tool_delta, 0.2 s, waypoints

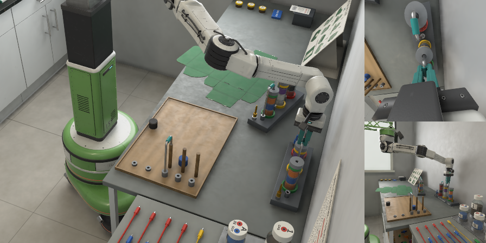R 497 1111 1219, -1 100 1, 93 2 -37, 12. Base. Camera 2121, 4 65 76, 100 -6 0

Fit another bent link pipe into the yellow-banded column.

R500500506500500500488 B500500500
